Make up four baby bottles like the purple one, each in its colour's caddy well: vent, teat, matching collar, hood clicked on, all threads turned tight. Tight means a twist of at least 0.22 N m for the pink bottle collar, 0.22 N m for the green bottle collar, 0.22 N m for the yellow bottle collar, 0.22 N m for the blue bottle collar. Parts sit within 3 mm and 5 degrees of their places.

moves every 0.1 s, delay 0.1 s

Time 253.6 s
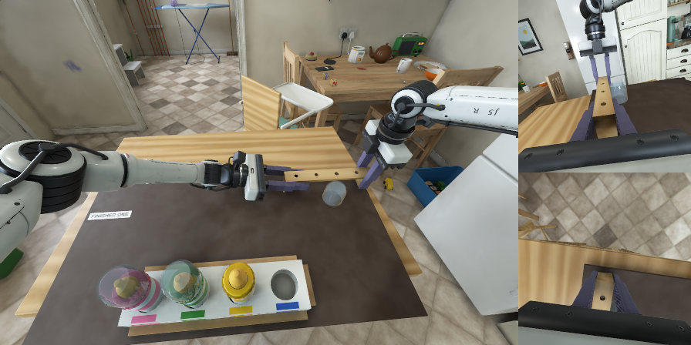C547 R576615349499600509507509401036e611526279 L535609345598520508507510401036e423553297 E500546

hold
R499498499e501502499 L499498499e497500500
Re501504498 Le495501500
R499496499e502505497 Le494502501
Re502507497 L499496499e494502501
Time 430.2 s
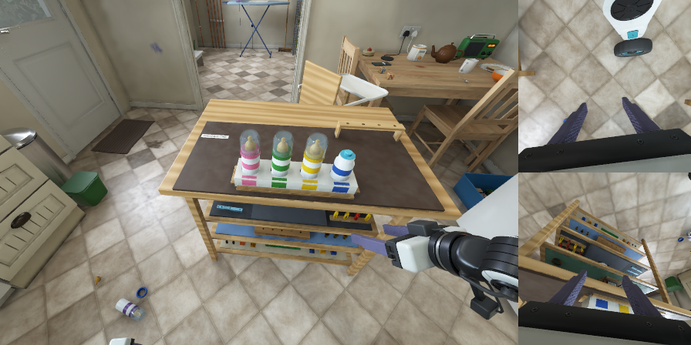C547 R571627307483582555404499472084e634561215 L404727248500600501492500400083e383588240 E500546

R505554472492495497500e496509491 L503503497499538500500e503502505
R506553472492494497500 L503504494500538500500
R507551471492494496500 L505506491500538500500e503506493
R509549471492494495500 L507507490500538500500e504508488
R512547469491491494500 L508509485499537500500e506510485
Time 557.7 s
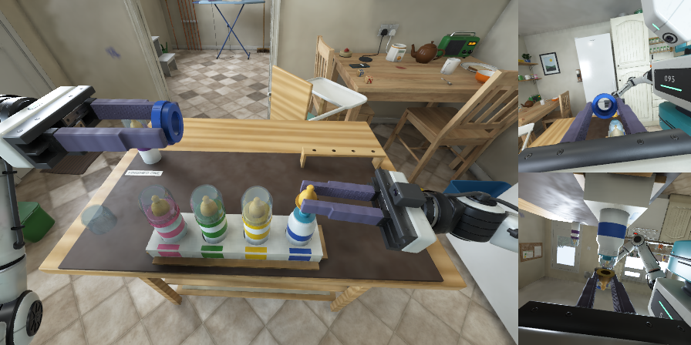C547 R518570300401495513487500401029e634554237 L471537307600500499499500400056e402595259 E500546

R501511500
R500508500
R500505500
hold
hold
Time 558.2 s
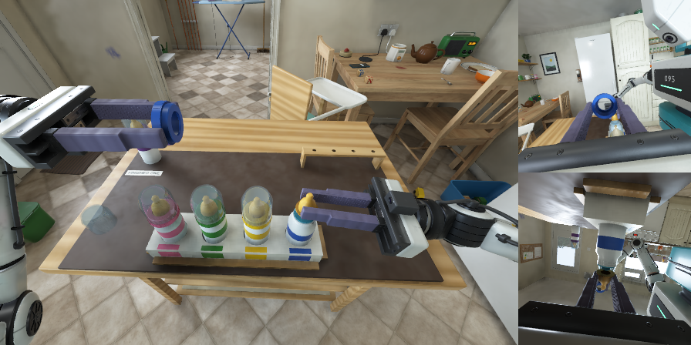C547 R519574300401495513487500401029e634556238 L471537307600500499499500400056e402595259 E500546

R500500500
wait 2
R500501500
R500503500
R500504500
R500504500
R500504500
R500504500
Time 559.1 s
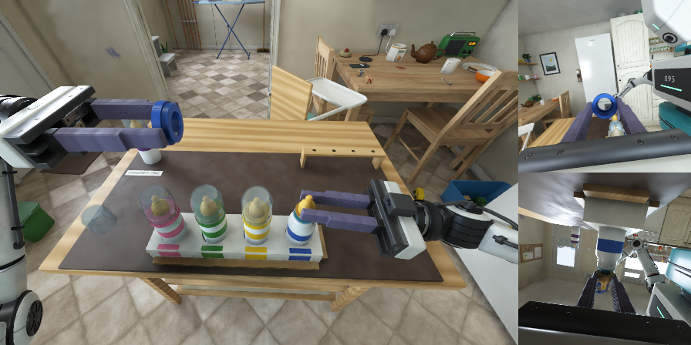C547 R519575300401495513487500401029e634557238 L471537307600500499499500400056e402595259 E500546

R500504500
R500504500
R500505500
R500505500
R500503500
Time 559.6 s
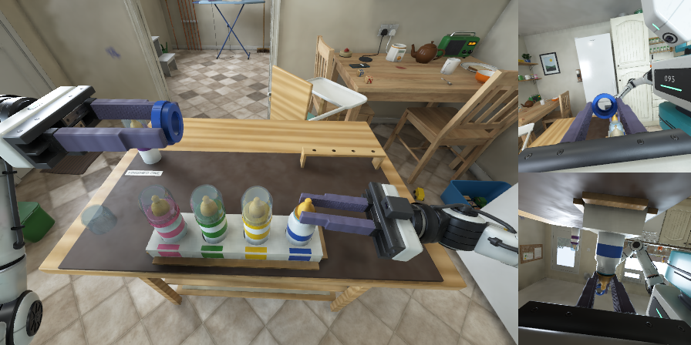C547 R519578300401495513487500401029e633558238 L471537307600500499499500400056e402595259 E500546

hold
R500500500
hold
R500500500500500500500
hold
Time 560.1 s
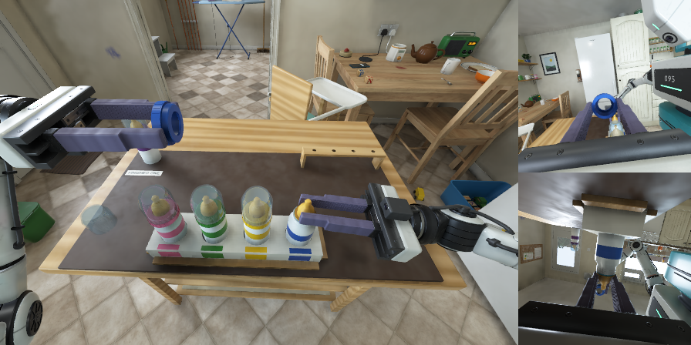C547 R519578300401495513487500401029e633558238 L471537307600500499499500400056e402595259 E500546

hold
hold
R500500499500500500511 L502500500496500500500
R501500499500500500520 L505500500491500500500
L510501500484500500500
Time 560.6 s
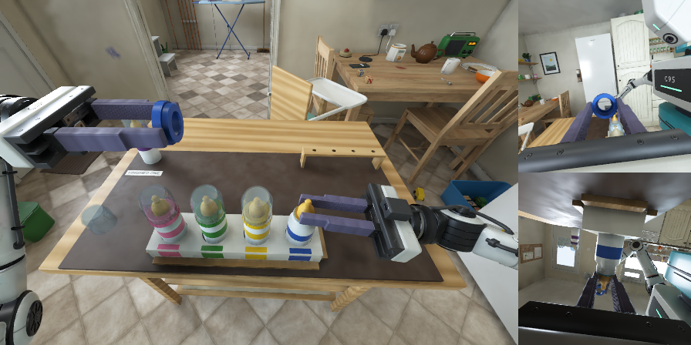C547 R519578300401495513487500401029e633558238 L472537307600500499499496400056e401594259 E500546

R500499500 L514501500477500500500
R501494500 L515501500473500500500
R503487500 L515501500473499500500
R505480500 L516501500473499499500
R505474500500500500505 L516501500473500499500
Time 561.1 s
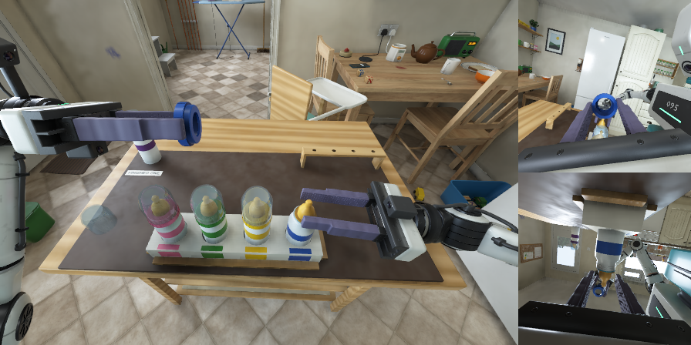C547 R520574300401495513487500401049e634555237 L480538307600501499500452412056e398593258 E500546

R500473502500498499500 L515501500473500500500e498497502
R494473504500497499507 L515501500473500500500e498497503
R490474506500497499500 L516500500473499500500e497496502
R488475507500496499507 L516500500473499500500
R487476508500496498500 L515501500473500500500
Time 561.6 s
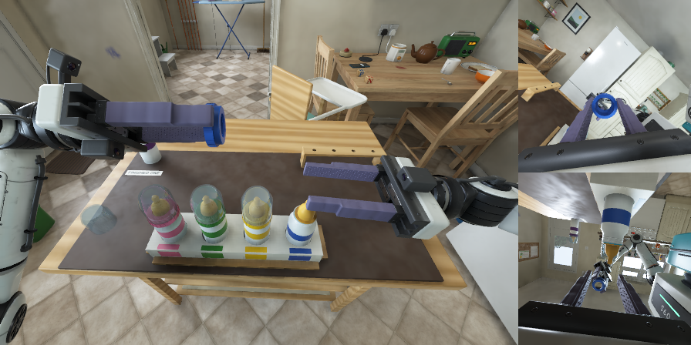C547 R518561301401497510490500400061e634552239 L488538307600500499500418443056e397591259 E500546

R487476508499496498507 L515502501474500500500
R487475508499496499500 L513501501477500500500
R488476507500497499500 L511500500480499500500
R490478505500498499500 L509500500483499500500
R492480503 L507500499487500500500
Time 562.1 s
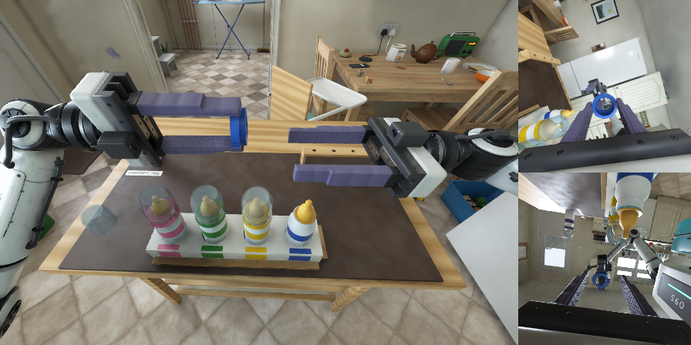C547 R511548305400500502498500400075e631553250 L495539307600500499500401485056e395589261 E500546

R494484502500499500500 L505500500492500499500
R496487501 L503500500495500499500
R497491500
R498495500
R499497500
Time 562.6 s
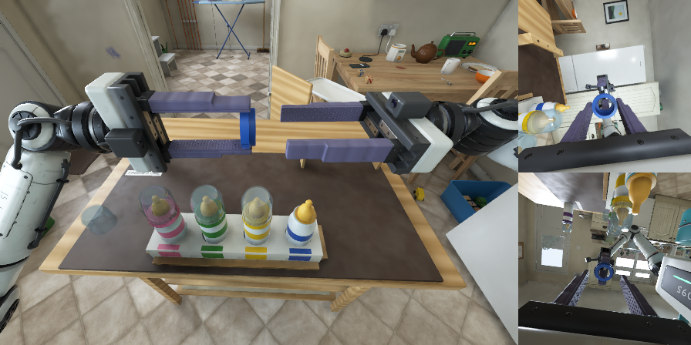C547 R508539306400501500500499400075e629551255 L498539307600499499499400500056e395588262 E500546

R500499500
hold
hold
R491500500
R481500501
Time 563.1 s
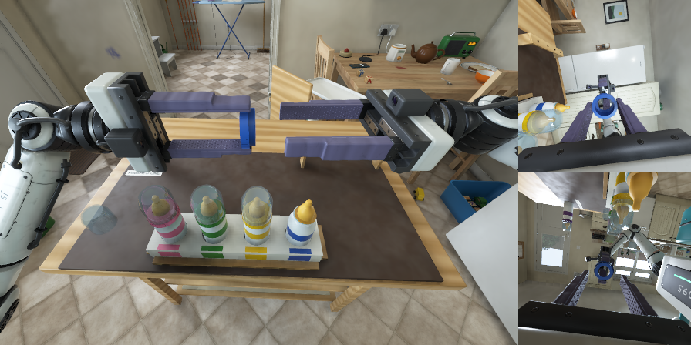C547 R508539306400501500500500400075e629551255 L498539307600499499499400500056e395588262 E500546

R476500501e491500517
R477500500
R482500499
R487501500500501500465
R493500500
